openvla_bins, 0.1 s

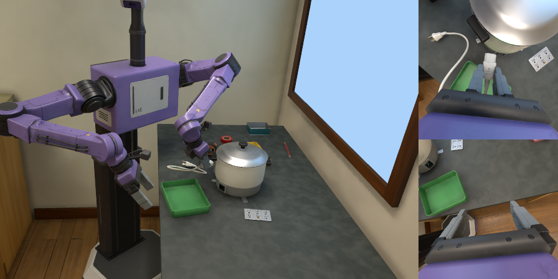R -197 178 1191, 50 75 43, 9 45 -89, 94. L -21 92 1448, 26 67 69, 66 40 -63, 25. Base. Camera 877, 8 -89 -44

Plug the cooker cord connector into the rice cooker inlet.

128 128 128 128 128 128 255 130 142 129 127 128 128 0 128 128 128
